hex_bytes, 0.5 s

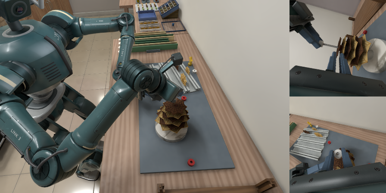R 92 385 382, 57 69 44, 61 -1 -79, 23. L 39 463 429, 78 0 -62, 0 100 0, 11. Base. Camera 635, -3 73 68, 100 4 0

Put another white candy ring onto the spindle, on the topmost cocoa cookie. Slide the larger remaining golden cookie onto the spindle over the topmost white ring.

6297F89C8800800800D18800800800800800800E77800800800
